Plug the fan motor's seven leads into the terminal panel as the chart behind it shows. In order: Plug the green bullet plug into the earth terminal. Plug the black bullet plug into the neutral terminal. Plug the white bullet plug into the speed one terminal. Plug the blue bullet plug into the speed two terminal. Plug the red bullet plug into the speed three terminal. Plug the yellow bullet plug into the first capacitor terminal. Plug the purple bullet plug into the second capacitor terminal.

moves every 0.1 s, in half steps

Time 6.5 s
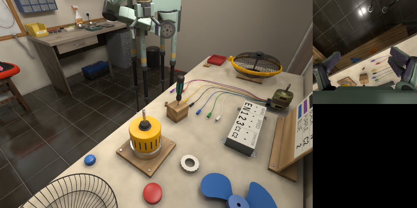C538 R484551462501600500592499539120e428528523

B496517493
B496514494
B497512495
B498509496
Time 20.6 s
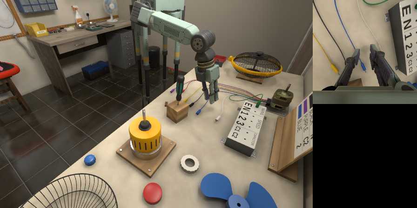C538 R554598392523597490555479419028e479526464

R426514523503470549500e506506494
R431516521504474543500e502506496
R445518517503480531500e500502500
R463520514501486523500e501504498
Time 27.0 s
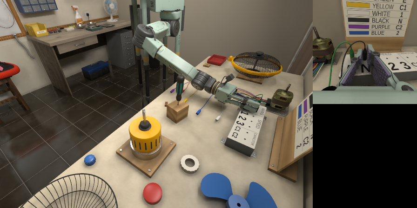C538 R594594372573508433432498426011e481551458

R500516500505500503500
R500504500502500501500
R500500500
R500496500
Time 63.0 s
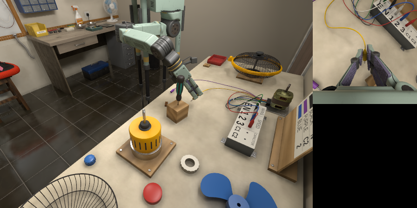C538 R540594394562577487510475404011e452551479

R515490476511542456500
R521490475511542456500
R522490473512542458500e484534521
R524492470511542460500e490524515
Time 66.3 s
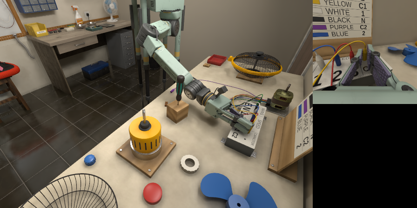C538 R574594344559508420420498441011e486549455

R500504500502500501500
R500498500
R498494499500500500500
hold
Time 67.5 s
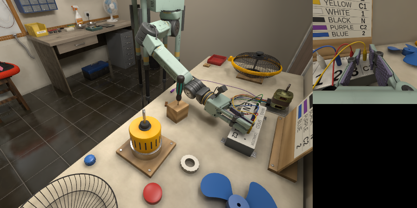C538 R573593345559510420420497440023e485546456

R484492521515498535500
R487496520519494545505e527394517
R473498540512484548500
R455508564504472543500
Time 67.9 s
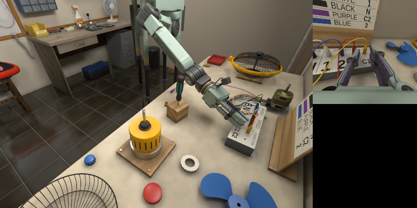C538 R570592351557534425426481435028e487527460

R441510582492464539500
R439512590485460535500
R442510589482456536500
R444504581485456540500
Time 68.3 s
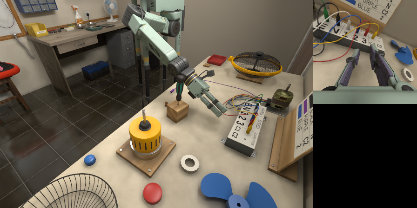C538 R557595369564545438454459422028e465532471

R446502573490458543500
R451504573494458545500
R452504571497458546500e466498536
R456502567499460547500
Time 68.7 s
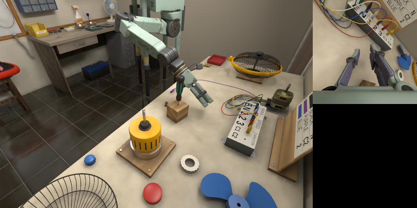C538 R547595384563563454492446416028e453537481

R456502567503462549500
R457506565504464550500
R456504567506462551500e505462512
R457506570506462551500e505474507
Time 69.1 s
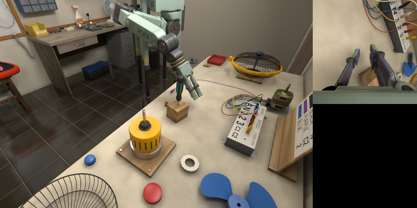C538 R538596398547583470533452418028e453528484

R453508572509464550500e500492504
R452508574509464550500e496504503
R449510579510466549500e494510503
R449514579509468546500e492506507
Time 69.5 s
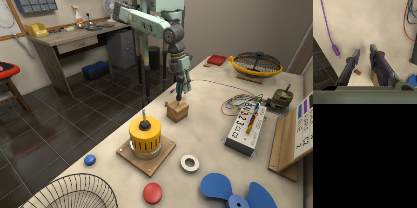C538 R528598414521597484566475429028e452527486

R451516576509472542500e490512506
R460516565508476534500e494510503
R472516542507484524500
R485514524505490516500
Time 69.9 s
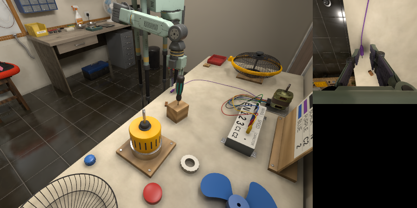C538 R520601427499600491581496441028e450528488

R495508509502494508500
hold
hold
hold
hold
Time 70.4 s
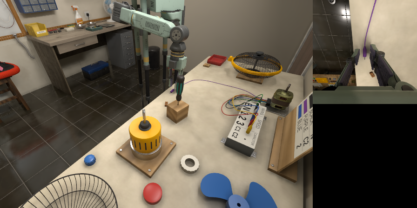C538 R520602428495600492582500443028e451527487

R498512499
R498522499
R499524497502498501500
R499520497500498500472
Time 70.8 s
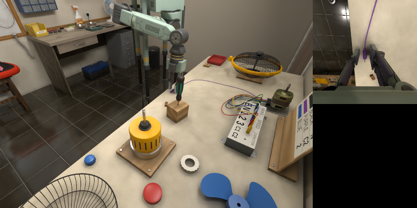C538 R519605428495600493583500444028e451529486

R500514500500500500500
R499508502
hold
hold
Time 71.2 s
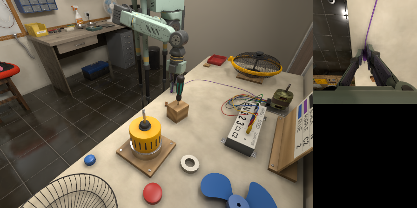C538 R519607428495600493583500444011e451530486

R500502500
hold
hold
R506480494502508492500
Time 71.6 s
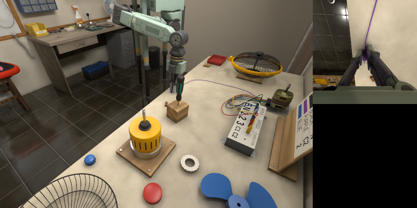C538 R519607428495600493583500444011e451530486

R512460486507516483500
R520452477510526474500
R526458469514532467500
R528466465515538460500
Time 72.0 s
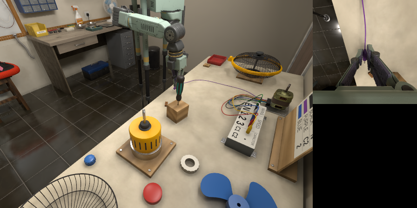C538 R523599423511599499571491430011e450532486

R528474465516540459500
R526480466515540460500
R526482466515542460500
R526484466516542459500
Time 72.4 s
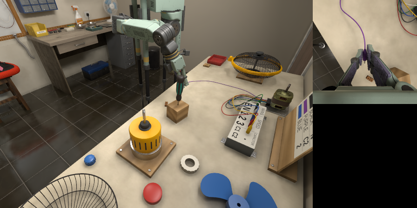C538 R529594415543590502540483410011e448541485

R524486465518542460500
R524488465517542461500
R524488465517544461500
R524490465517544461500
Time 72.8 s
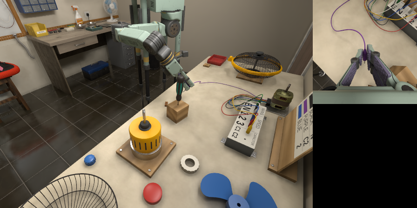C538 R534591408566575496506489401011e446551487

R525490463519544462500
R527490460518544464500
R530490457518544464500
R531490456517544466500
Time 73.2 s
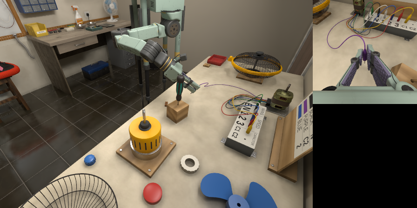C538 R540589400580557482474505403011e444560488

R532490449518546467500
R536488442516548470500e503498495
R540490435513548473500e511482483
R544490428508546477500e518460471
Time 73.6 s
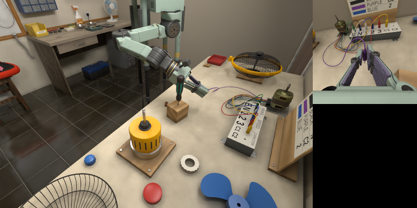C538 R546587389581545463450521416011e446561487

R542488423502544483500e530434462
R539494425496538491500e537420458
R537490429489532496500
R533492436485528499500
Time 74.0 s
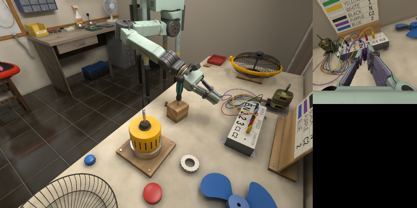C538 R555585372571536440430525433011e453547478

R531500439481524501500
R527498435477522504500
R525496429473520503500e607422451
R528496415468522505500e593486446
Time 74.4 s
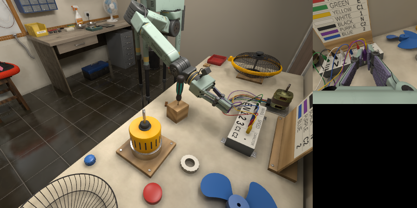C538 R561585358561526425421515441011e472527468

R533504402465522506500e578544440
R534512405468518505500e567568445
R528516420475512504500e556570456
R522516444483508502500
